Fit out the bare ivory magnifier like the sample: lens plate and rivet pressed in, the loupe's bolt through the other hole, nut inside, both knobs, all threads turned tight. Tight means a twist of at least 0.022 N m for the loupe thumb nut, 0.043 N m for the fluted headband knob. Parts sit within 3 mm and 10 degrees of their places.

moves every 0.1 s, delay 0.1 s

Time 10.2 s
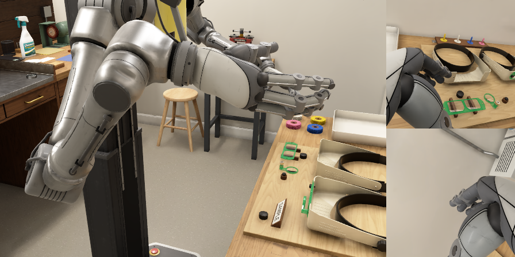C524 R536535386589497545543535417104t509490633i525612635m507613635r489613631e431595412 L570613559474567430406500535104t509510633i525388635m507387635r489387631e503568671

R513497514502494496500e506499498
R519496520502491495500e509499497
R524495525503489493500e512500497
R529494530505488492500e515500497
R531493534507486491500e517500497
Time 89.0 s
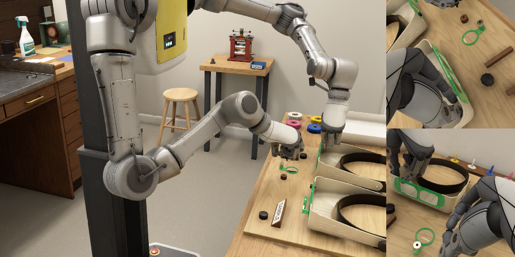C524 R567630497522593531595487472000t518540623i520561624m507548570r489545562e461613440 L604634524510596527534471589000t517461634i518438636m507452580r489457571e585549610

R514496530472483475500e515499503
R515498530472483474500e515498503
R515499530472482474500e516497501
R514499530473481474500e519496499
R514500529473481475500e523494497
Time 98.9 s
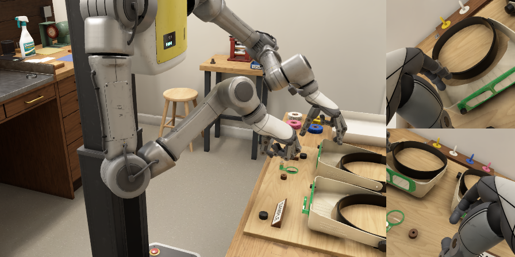C524 R557624482509597523593500464013t516531622i518571624m507547580r489543571e457616449 L600629526496600502407496536099t509509633i525389635m506398636r489457571e565578623

hold
Lt501496501i500502501m500503500
Lt501493501i500505501m500507500
Lt502490500i500508500m500510500
Lt502490500i500509500m500510500
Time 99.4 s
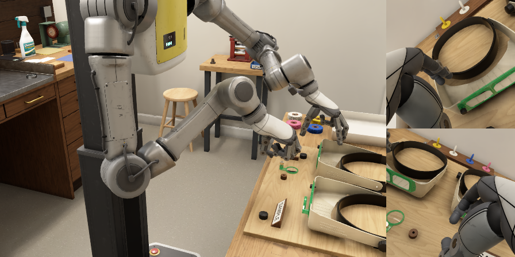C524 R557624482509597523593500464013t516531622i518571624m507547580r489543571e457616449 L600629526496600502407496536095t510504634i526392636m507394635r489457571e565578623

Lt502490500i500509499m500511500
Lt502490500i500510500m500511500
Lt502490500i500510500m500511500
Lt502490500i500510500m500510500
Lt502489500i500510500m500510500
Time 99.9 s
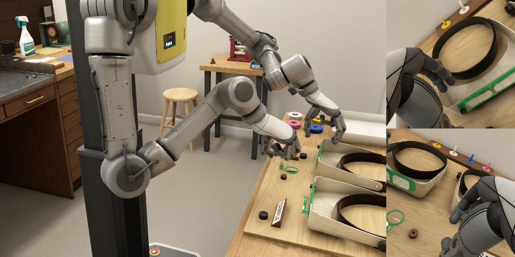C524 R557624482509597523593500464013t516531622i518571624m507547580r489543571e457616449 L600629526496600502407496536062t512488634i525408635m507412635r489457571e565578623

Lt502490500i500511500m500510500
Lt501492500i500510500m500505500
Lt500499500i500505500m500504500
Lt500498500i500503500
Lt500497500i500502500m500503500
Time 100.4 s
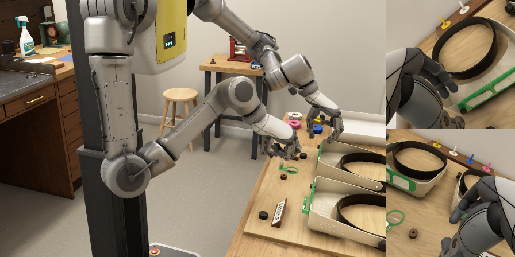C524 R557624482509597523593500464013t516531622i518571624m507547580r489543571e457616449 L600629526496600502407496536038t514477634i525422635m507423635r489457571e565578623

Lt501483496i499509498m500508497r500500498
Lt500500501i500501500m500499500r500500501
L499500500t499504501m500498501r500500501
L500505500t499507502
L500510499
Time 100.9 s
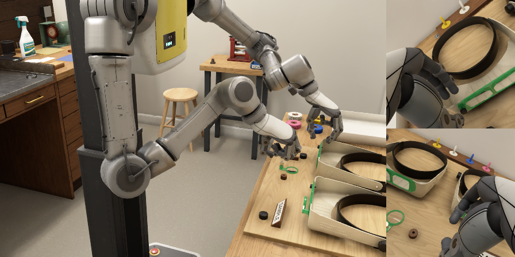C524 R557624482509597523593500464013t516531622i518571624m507547580r489543571e457616448 L600629526496600501407496536032t515473634i525425635m507424635r489457571e564578623

L500514500
L499515500500500499500
L498512500
L498507500
L498503500
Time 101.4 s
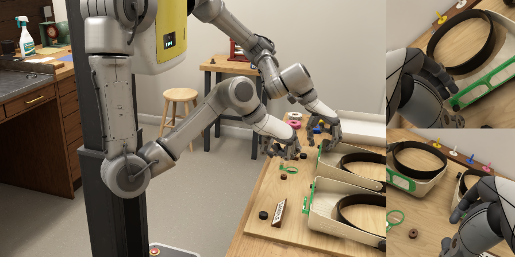C524 R557624482509597523593500464013t516531622i518571624m507547580r489543571e457616449 L600636526497600502407496536034t514474634i525424635m507424635r489457571e562581622

L499501500
hold
Lt501496500i500502500m500502500
Lt501493500i500505500m500505500
Lm500505500
Lt501495500i500505500m500505500
